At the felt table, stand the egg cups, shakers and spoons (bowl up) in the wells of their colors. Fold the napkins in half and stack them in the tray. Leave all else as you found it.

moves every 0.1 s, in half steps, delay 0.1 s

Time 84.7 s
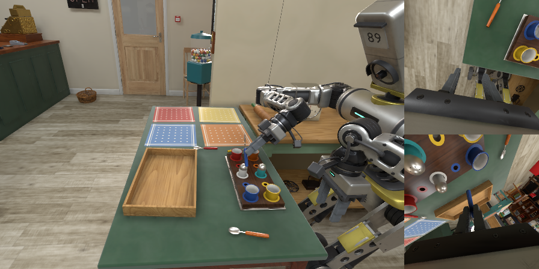C527 R539596410428567482499472404010e572570491 L580601354500600500492500600050e625562299

R513504486528484516500
R513524486526486516500
R509544489522486514500
R505558493
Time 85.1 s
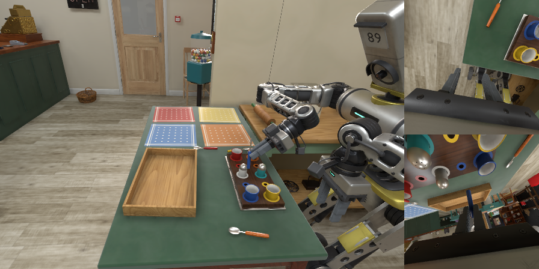C527 R542598407422561486513494401010e571566486 L580601354500600500492500600050e625562299

R503560499504496502500
R501550498e502518496
R501536498e500496491
R500520500e499490497
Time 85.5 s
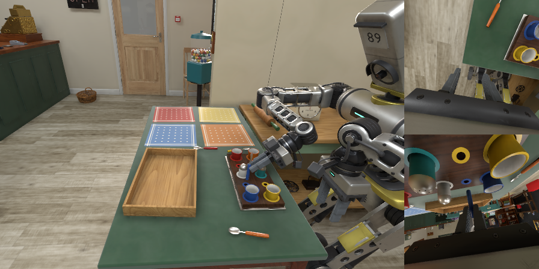C527 R542610406420559486517500402010e571571484 L580601354500600500492500600050e625562299

hold
hold
hold
hold
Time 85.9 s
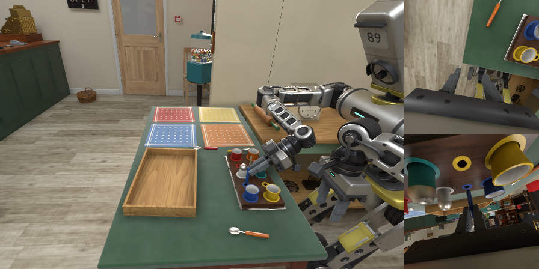C527 R542612406420559486517500402010e571569484 L580601354500600500492500600050e625562299

R502502501499502502500
R502504501
R500508500501500503500
R499508502
R499510502
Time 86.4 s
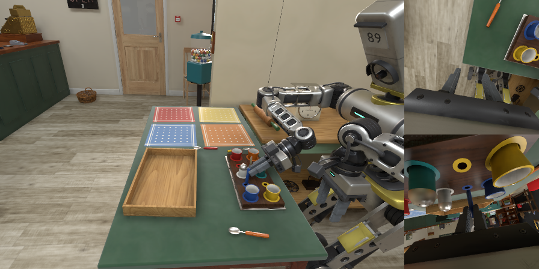C527 R542613406419558486517500401010e571570483 L580601354500600500492500600050e625562299

R500512500
R500512500
R500512500
R500512500
